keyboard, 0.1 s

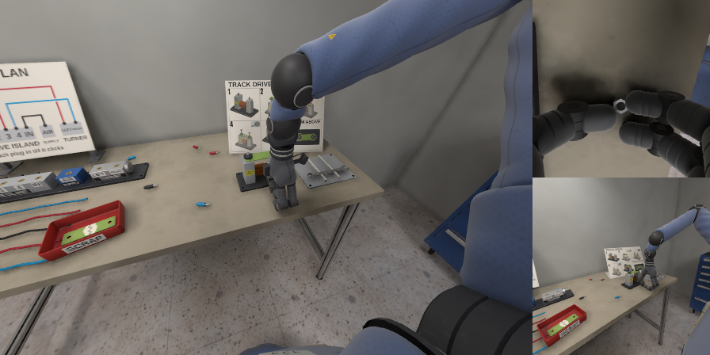R 39 429 391, 0 100 0, 36 0 -93, 4, tips 0 -15 158, 15 13 160, -15 9 159. Base. Head -14 40. Camera 433, 0 64 76, 100 0 0

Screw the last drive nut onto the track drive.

> x4
